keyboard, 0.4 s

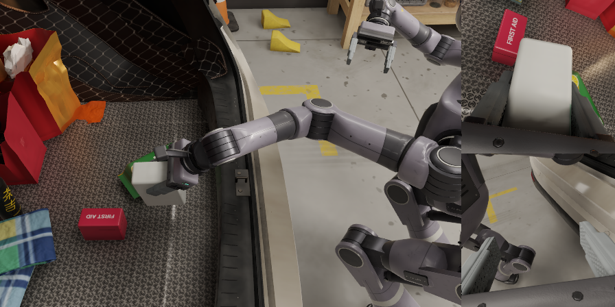R 392 656 950, -31 37 -87, -95 -6 31, 94. L -170 711 576, -73 67 17, -3 -27 96, 59. Camera 886, 0 74 68, 100 0 0

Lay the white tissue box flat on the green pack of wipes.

L> a7 r16 w38 i13 e8 l1 x10
